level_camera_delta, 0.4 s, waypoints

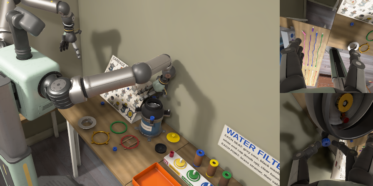R 163 1002 1299, -24 95 22, -91 -14 -38, 29, tips 0 -25 145, 23 103 129, 0 22 147, -23 103 129. L -379 853 1517, 0 100 -1, 76 0 -65, 126, tips 0 76 145, 23 -74 147, 0 -74 147, -23 -74 147. Base. Camera 1201, 4 60 80, 100 -7 0

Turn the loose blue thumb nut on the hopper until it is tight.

R501501500500500500490t500505500i500501501m500496500r500500500 L500500500 B500500500
